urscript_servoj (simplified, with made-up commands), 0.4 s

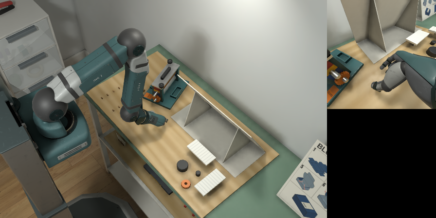R joints 1 65 128 -53 70, 488 26 54, 36 56 -75, 58 -76 -29, 30, tips 15 16 124, 16 78 125, 6 44 74. Torso joints 855. Base. Camera -62 -895 1467, 33 52 -78, 83 -56 -2
servoj([0.0248, 1.1367, 2.2417, -0.9280, 1.2142])
rq_move(175)
set_thumb([0.015, 0.016, 0.124])
set_index([0.016, 0.078, 0.125])
set_middle([0.006, 0.044, 0.074])
set_torso([0.855])
set_base([0.000, 0.000, 0.0000])

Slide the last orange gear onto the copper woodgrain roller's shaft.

servoj([0.1423, 1.1334, 2.2753, -1.0057, 0.8626])
set_index([0.016, 0.079, 0.125])
set_base([0.000, 0.000, -0.0001])
